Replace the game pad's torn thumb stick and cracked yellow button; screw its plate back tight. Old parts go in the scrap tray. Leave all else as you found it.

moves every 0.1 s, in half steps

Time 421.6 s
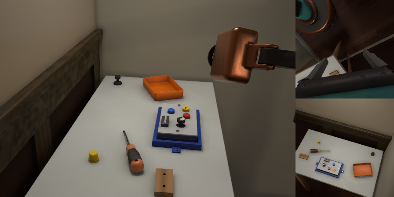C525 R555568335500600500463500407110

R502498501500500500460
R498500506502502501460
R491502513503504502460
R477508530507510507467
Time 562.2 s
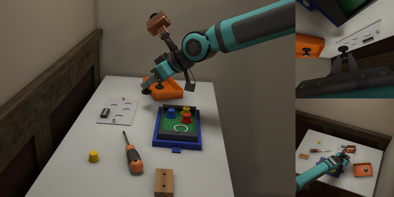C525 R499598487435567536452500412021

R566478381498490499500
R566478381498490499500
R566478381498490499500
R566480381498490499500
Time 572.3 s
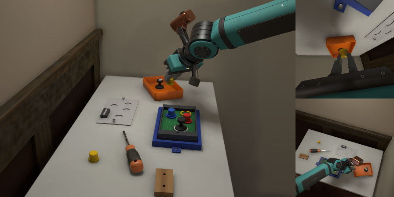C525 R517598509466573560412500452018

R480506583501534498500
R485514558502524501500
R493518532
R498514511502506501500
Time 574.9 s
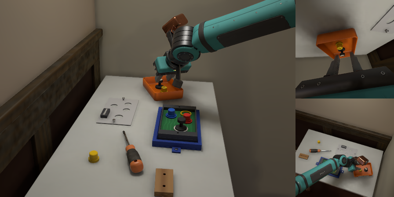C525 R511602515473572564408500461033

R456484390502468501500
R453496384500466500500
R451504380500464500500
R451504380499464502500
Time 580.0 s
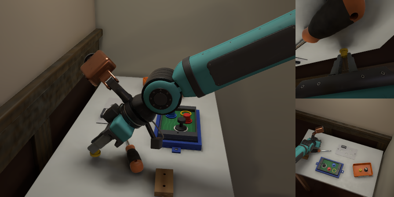C525 R468608417430571511485500401018

R571446560500514500500
R588458574500516500500
R598470583500518500500
R602476588500518500500
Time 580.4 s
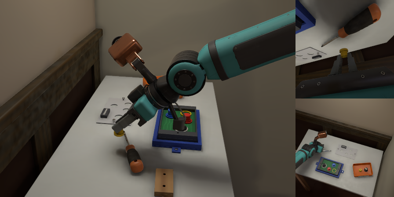C525 R483601430431570517476500403018

R602478588500518500500
R602478588500518500500
R602478588501518498500
R602476588501518498500
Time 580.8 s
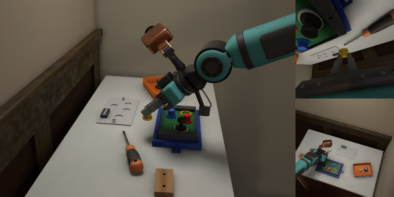C525 R501598446433570524465499406018

R602478588501518498500
R603478587501518498500
R602484585501518498500
R595494581501518498500
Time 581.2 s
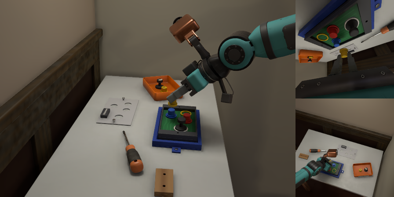C525 R519595461436570531456500410018

R576524566501516498500
R555548547
R531558526500506500500
R514546512
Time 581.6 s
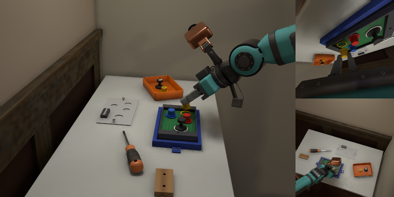C525 R528602469438570535450500413018

R505526503
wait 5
R501498498
hold
hold
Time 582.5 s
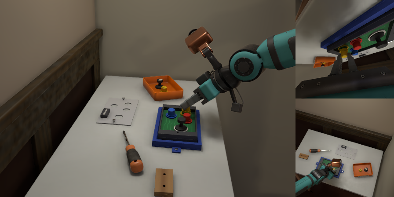C525 R528605469438571535450499413018

R499504497
R501508496
R499512497
R501510498
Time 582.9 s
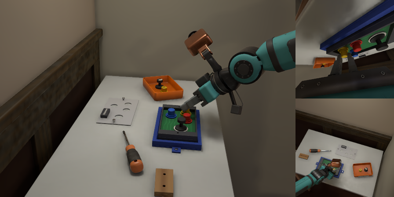C525 R528606469438570535450500413018

R503508499
hold
hold
R501502498500500500515
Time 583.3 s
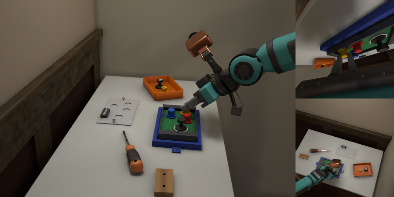C525 R528607469438570535450500413018

hold
hold
hold
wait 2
R501484498
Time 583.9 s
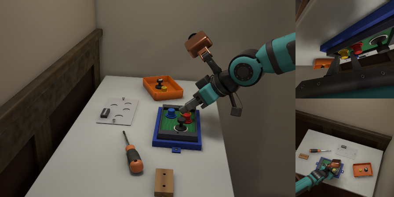C525 R528608469438570535450500413033

R498472499
R480456501500496500500
R459456504501490498500
R423470506501484498500
